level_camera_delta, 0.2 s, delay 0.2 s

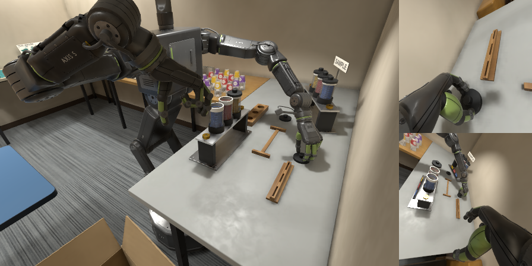R -46 208 420, -1 100 0, 89 1 46, 77, tips 15 1 124, 24 92 125, 6 93 126, -10 40 66, -21 39 59. L 400 547 678, 1 100 0, -16 0 99, 41, tips 15 -18 124, 23 -74 125, 7 -75 125, -10 -40 66, -21 -39 60. Base. Camera 573, -3 53 85, 100 6 0

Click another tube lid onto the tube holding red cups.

R500500500500500500499t500500500i500500500m500500500r500500500l500500500 L500500500500500500491t500496500i500505500m500504500r500500499l500500500 B500500500
